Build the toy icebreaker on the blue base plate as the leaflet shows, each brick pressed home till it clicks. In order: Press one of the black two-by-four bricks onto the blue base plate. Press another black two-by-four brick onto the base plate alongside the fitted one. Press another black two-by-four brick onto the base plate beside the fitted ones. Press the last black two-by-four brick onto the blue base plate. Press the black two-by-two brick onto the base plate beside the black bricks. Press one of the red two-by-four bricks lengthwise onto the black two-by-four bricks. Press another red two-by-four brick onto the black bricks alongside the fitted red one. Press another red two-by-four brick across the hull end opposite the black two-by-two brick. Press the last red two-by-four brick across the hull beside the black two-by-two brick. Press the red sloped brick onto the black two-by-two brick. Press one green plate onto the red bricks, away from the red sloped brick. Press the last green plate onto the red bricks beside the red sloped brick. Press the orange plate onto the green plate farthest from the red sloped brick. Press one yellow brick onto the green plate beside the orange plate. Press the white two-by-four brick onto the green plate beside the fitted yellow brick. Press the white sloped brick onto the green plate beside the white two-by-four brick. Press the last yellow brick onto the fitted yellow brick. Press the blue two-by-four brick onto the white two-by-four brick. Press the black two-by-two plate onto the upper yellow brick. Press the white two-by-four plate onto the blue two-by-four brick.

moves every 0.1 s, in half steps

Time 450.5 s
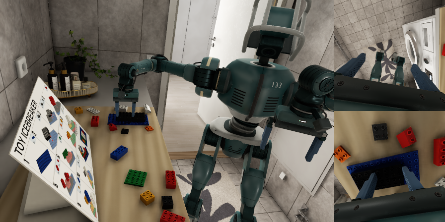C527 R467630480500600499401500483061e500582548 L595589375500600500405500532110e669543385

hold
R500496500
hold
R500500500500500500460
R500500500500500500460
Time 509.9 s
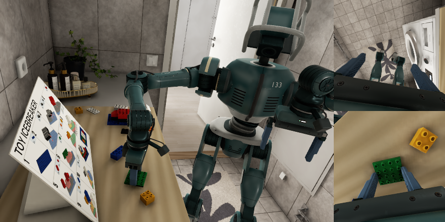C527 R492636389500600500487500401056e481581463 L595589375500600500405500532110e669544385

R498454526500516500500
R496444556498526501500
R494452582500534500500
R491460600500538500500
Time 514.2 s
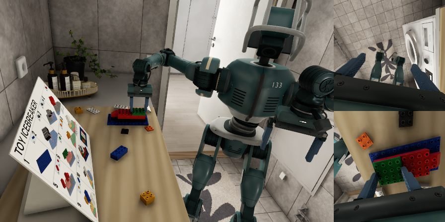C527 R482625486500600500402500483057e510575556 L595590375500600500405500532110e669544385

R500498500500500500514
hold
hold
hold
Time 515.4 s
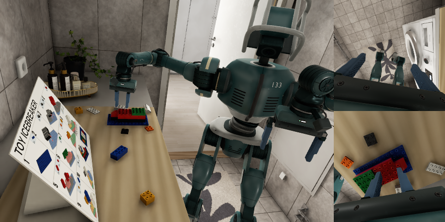C527 R463618479498600496400498507036e498574547 L595589375500600500405500532110e669544385

R394508466494536506500
R394510466494536508500
R392510469496536508500
R392510469496536508500
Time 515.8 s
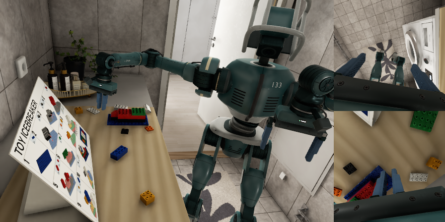C527 R442620472492599493406495532013e489573535 L595589375500600500405500532110e669544385

R392512467497536509500
R394512468497534509500
R399512470497532509500
R411512473497530509500
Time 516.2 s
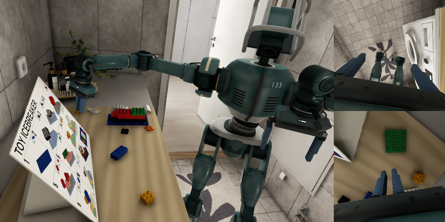C527 R417622464485599493419492558013e480574519 L595589375500600500405500532110e669544385

R423512477498526507500
R439508482500522506500
R454506488500516506500
R475504494
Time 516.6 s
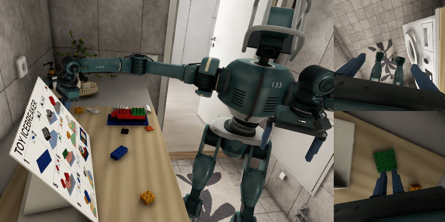C527 R404624460481598495429490570013e476575506 L595589375500600500405500532110e669544385

R489502497501502502500
R498500501
hold
R497504497
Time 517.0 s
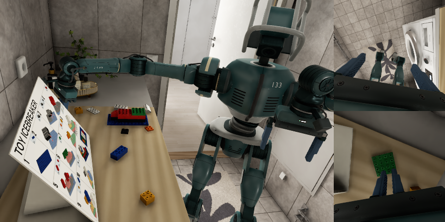C527 R403624459480598496430489571013e476575504 L595589375500600500405500532110e669544385

R478524486
R461546473
R470550479
R489540491
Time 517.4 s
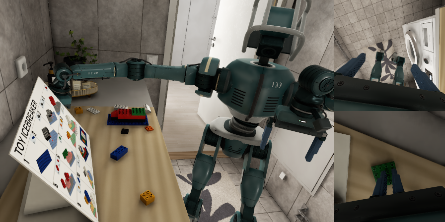C527 R398632455480598496430489570013e475577493 L595589375500600500405501532110e669544385

R499524503
R503518501
R520514504501500496500
R540514508503500489500
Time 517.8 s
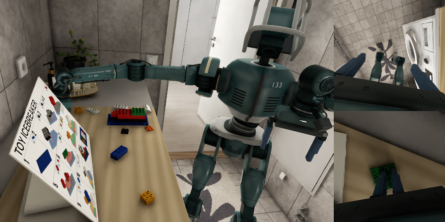C527 R399634455480598495430490571013e475578495 L595589375500600500405500532110e669544385

R552516510505500484500
R552514510505500484500
R536506507
R516496505
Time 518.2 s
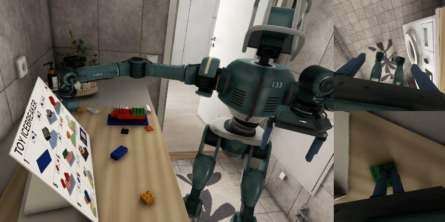C527 R408635457489599497430495571013e476577502 L595589375500600500405500532110e669544385

R507478502504500492500
R509462501504500488540
R516460499504500486540
R519466500502500487540
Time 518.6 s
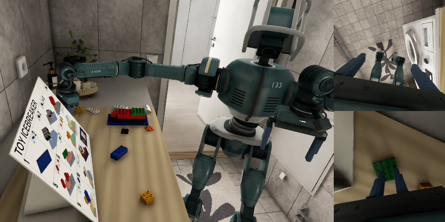C527 R410629458496600499429498571027e476576499 L595589375500600500405500532110e669544385

R513480500501500491540
R506492500501500496540
hold
hold
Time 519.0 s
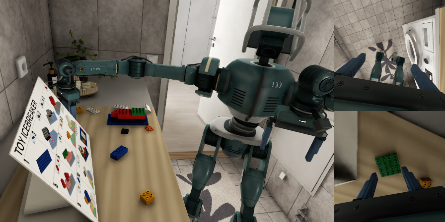C527 R412626458500600500429500571063e475576498 L595589375500600500405500532110e669544385

hold
hold
R499518498500498500500
R501536496500496500500
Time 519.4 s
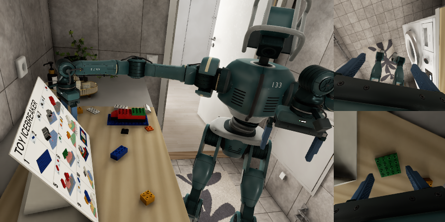C527 R412626458500600500429500571076e475576498 L595589375500600500405500532110e669544385

R501542496500496500500
R501536497500496500500
R500526500
R500518500
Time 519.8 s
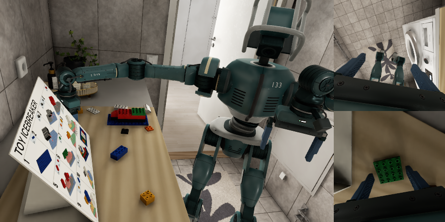C527 R412635457500600500427500568076e475578498 L595589375500600500405500532110e669544385

hold
R500504500
R500500500
R500500500500500500471
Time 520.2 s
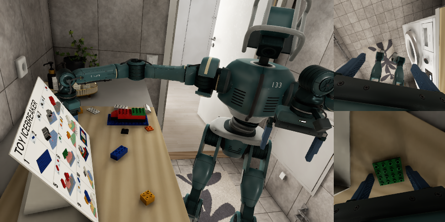C527 R412636457500600500427500568076e475578497 L595589375500600500405500532110e669544385

hold
hold
hold
hold
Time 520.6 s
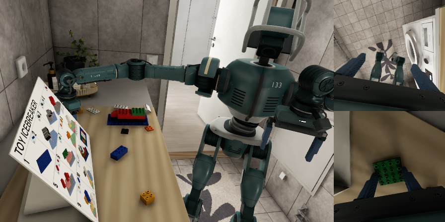C527 R412636457500600500427500568056e475578497 L595589375500600500405500532110e669544385

hold
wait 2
R507476502500506500500
R517452507500512500500
R541440520500520500500
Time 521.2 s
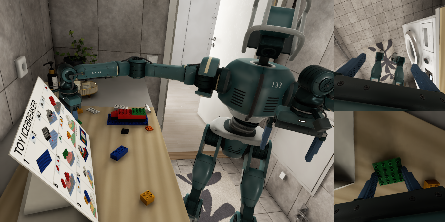C527 R414630458500600500431500572056e476577500 L595589375500600500405500532110e669544385

R565442531500526500500
R583450540500528500500
R590458542499530498500
R594468542501530497500
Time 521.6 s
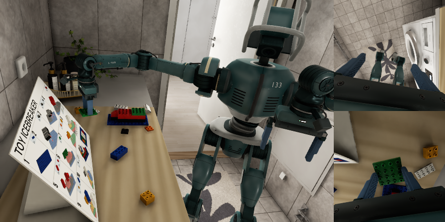C527 R429621465499600500445500584056e481573520 L595589375500600500405500532110e669544385

R595476544501530497500
R597482545499530498500e549494583
R597488545499530498500
R592496541499528496500
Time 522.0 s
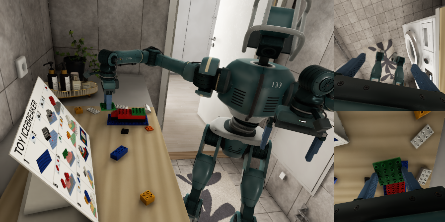C527 R448617475499600500464500593056e490571537 L595589375500600500405501532110e669544385

R585506539501526496500
R570514532499522498500
R552522523499516498500
R532526515499512498500
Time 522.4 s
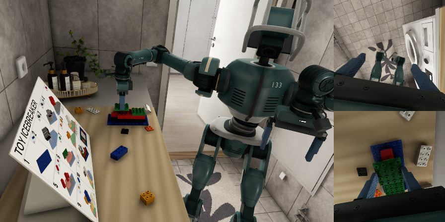C527 R463619482500600500479500598056e500569548 L595589375500600500405500532110e669544385

R515526508
R505516503502504499500
hold
R500500500500500500500
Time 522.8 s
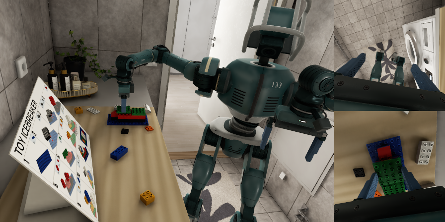C527 R465622483501600500483500599056e501569549 L595589375500600500405500532110e669544385

hold
R500500500
hold
R504502499
R508506499499500503500
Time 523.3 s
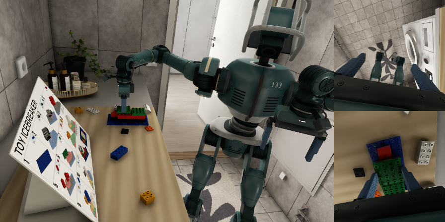C527 R465623483501600500482500598056e501569549 L595589375500600500405500532110e669544385

R509506501
R506504500
R502504499
R500506500
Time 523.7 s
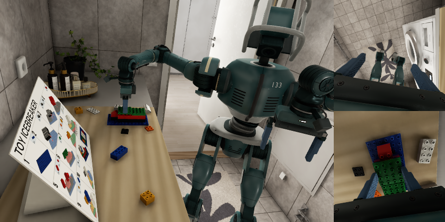C527 R466624483500600499483501598056e502569550 L595589375500600500405500532110e669544385

R500512500e497510497
R500518500e497510497
R500524500501500497500e497502499
R500530500
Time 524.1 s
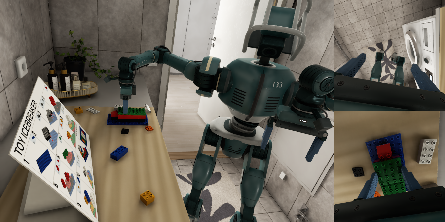C527 R466624483499600499482500598057e502570550 L596589375500600500405500532110e669544385

R501538502
R501542502
R501544502
hold
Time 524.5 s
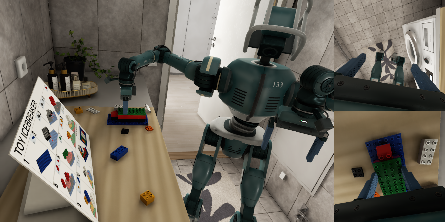C527 R466625483499600499482501598057e502569550 L596589375500600500405500532110e669544384

hold
R500520500
R500504500501500497500
R500500500
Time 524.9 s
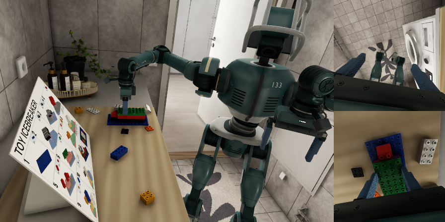C527 R466625483500600499482500598057e502569550 L595589375500600500405501532110e669544385

R500500500500500500514
hold
hold
R500500500
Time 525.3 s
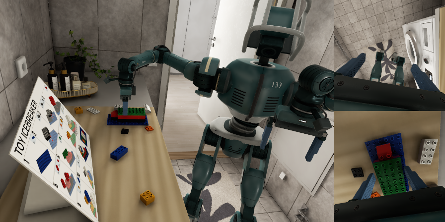C527 R466625483500600499482501598071e502569550 L595589375500600500405500532110e669544385

R502498499502498499500
R504486499500492500500
R506476498500482500473
R515472493500464500500e501506502
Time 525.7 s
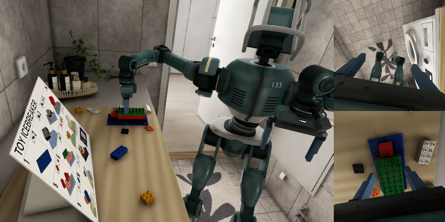C527 R467622483500600500477500597070e502569550 L595589375500600500405501532110e669544385

R525478487500448500500e497510497
R534484482500436500500e497508497
R540490480499432498500e497504497
R543494477499430498500e494504494
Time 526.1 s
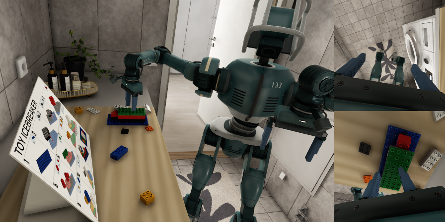C527 R475619479500600500434500575044e502570550 L595589375500600500405500532110e669544385

R543496477500430500500e494502496
R544500479500430500500e494502494
R544504479500430500500e491508491
R542506480499432498500
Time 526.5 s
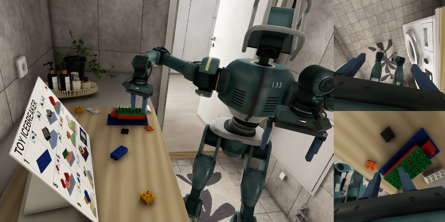C527 R484619475500600500406500533044e500571548 L595589375500600500405500532110e669544385

R541508478499430498500
R542510480500430500500
R542512480500430500500
R538518481500432500500e487504485
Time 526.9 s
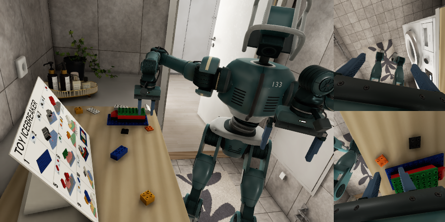C527 R493621471500600500401500483044e498571546 L595589375500600500405501532110e669543384

R534522482500434500500e486506484
R525526487500444500500e489506487
R516526492499458498500
R507518496499478498500
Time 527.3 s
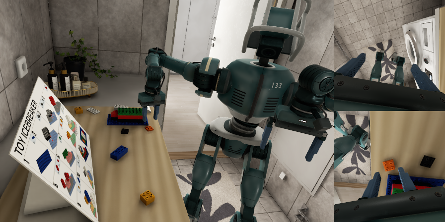C527 R497626468500600500414500449044e496572544 L595589375500600500405500532110e669544385

R502508499500492500500
hold
hold
R498516501
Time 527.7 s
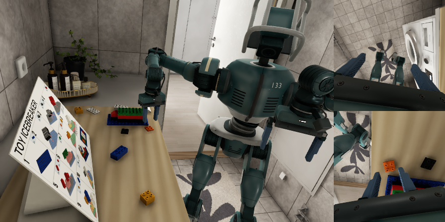C527 R497627468500600500415500448044e495572544 L595589375500600500405500532110e669544385

R498534501
R499540503
R501534502
R501526502
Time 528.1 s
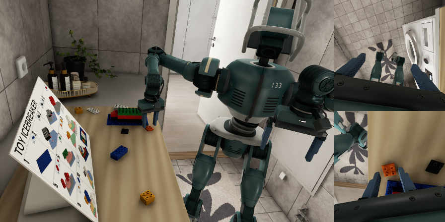C527 R497634468500600500415500448044e495571544 L595589375500600500405500532110e669544385

R500520500
hold
hold
hold
R500500500500500500472
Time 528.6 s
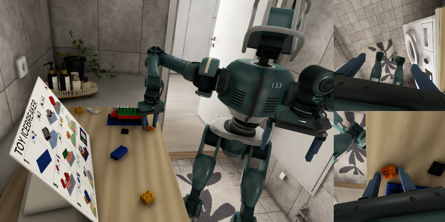C527 R497636468500600500415500448044e495570543 L595589375500600500405500532110e669544385

hold
hold
hold
hold
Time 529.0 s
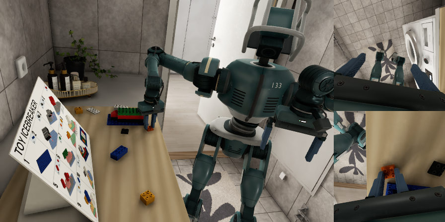C527 R497636468500600500415500448025e495570543 L595589375500600500405500532110e669544385

hold
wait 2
R501476502500506500500
R496450506500514500500e510508511
R486428522500524500500e523512526
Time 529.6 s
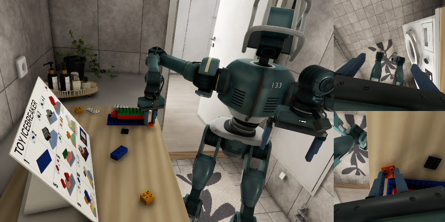C527 R497629469500600500412500453024e496571544 L595589375500600500405500532110e669544385

R475424540500530500500
R468436555500530500500
R464458563502528499500
R465482558502524499500
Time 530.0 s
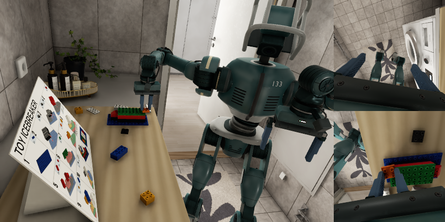C527 R490618481500600500404500473024e505572553 L595589375500600500405500532110e669543384

R468500551502520499500
R480514534500514500500
R491520516500508500500
R497514505
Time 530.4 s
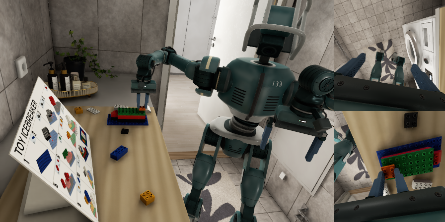C527 R486620486501600500402501482024e511572557 L595589375500600500405500532110e669543384

R498506501e501508502
hold
hold
hold
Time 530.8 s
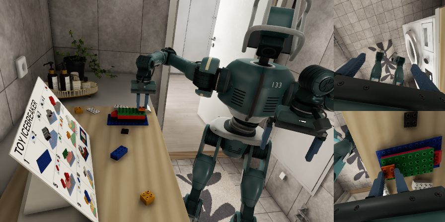C527 R486621486500600500402500482024e511573557 L595589375500600500405500532110e669544385

hold
R500504500
R501508502499502503500
R501510502
R500508500
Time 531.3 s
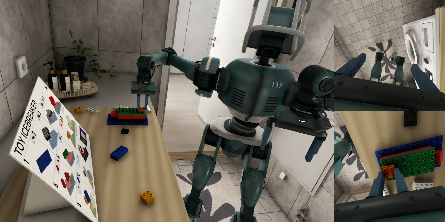C527 R486622487499600499402499483024e512573558 L595589375500600500405500532110e669544385

R500510500
R500514500
R500520500501500497500
R500524500
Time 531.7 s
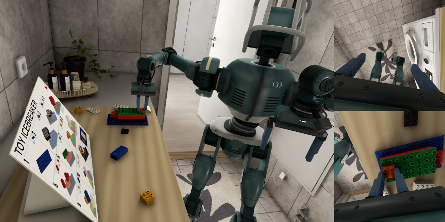C527 R486623487499600499402499483025e512572558 L595589375500600500405500532110e669544385

R500520500
hold
hold
R500510500
R500502500500500500500
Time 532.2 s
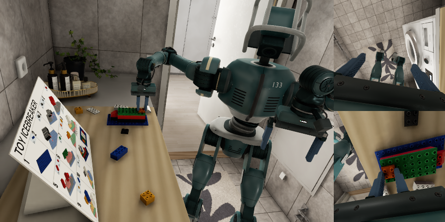C527 R486623487500600500402500483025e512572557 L595589375500600500405500532110e669544384

R500500500
R500500500500500500515
hold
hold
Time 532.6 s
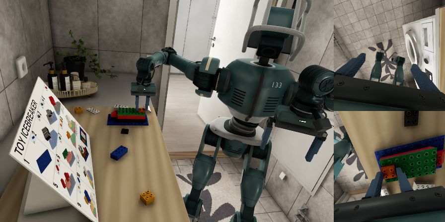C527 R486623487500600500402500483034e512572558 L595589375500600500405500532110e669544385

hold
R498496501
R490480501500506500500
R473466501500516500511
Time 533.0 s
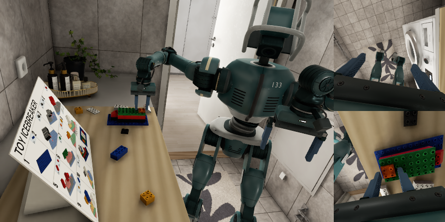C527 R485622487500600500401500484040e512572557 L595589375500600500405500532110e669544385

R444464502500528500500e476498485
R415470505500536500500e468498479
R399480508500540500500e461500473
R393488508500542500500
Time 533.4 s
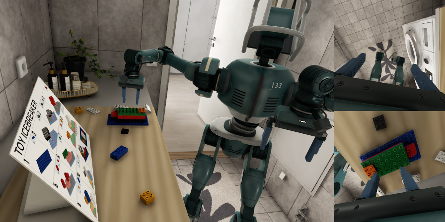C527 R470616487500600499400500508051e506571553 L595589375500600500405500532110e669544385

R392494506501542502500
R393500508501544502500
R391504509501544502500
R391506507501544502500e452504451
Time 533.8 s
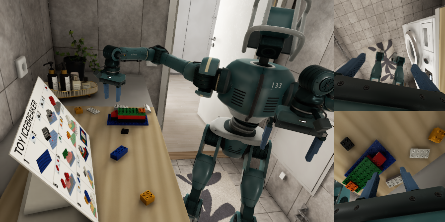C527 R447615489500600499407501538051e497570545 L595589375500600500405500532110e669544385

R391510507503542501500e449508443
R392514506501542502500e452508440
R395520508501542502500
R399522508501542502500
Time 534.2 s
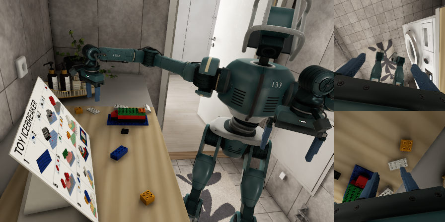C527 R425618489501600499423501564051e487571532 L595589375500600500405500532110e669544385

R416526507501536502500
R430532505501530502500
R451536504503522503500
R472534503503516503500
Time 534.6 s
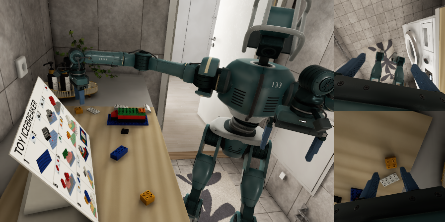C527 R411624490501600500440501580051e480573518 L595589375500600500405500532110e669544385

R488522502
R496508501
R500500500500500500500
hold
hold
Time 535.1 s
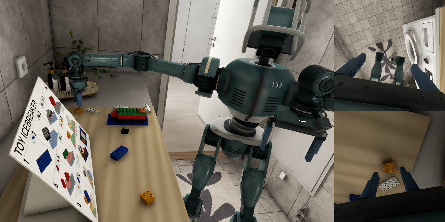C527 R409626490500600500443500582051e479573517 L595589375500600500405500532110e669544385

R500522500
R499542498
R497548499
R497536499
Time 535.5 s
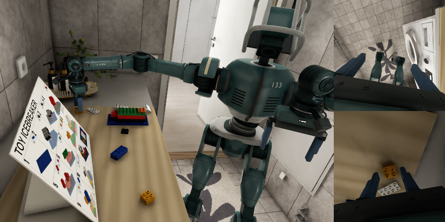C527 R409633490500600500443500582051e479574516 L595589375500600500405500532110e669544385

R500520500
hold
hold
R501500502500500500472
